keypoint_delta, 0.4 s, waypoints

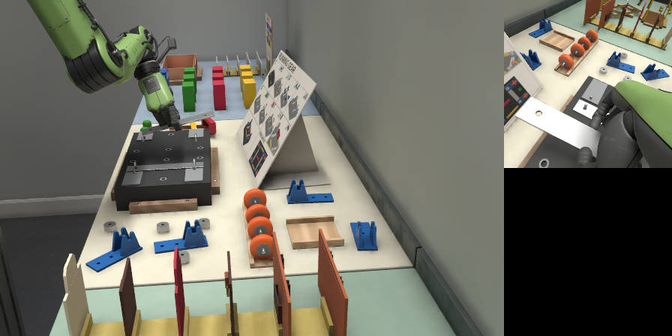R -192 434 1288, 31 92 24, 20 19 -96, 14, tips 18 27 107, 18 66 108, 6 45 62, -10 43 56. Base. Camera 566, -1 39 92, 100 3 0

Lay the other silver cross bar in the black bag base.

R480526587475515470464509497t501510494i502489496m500500500r500500500
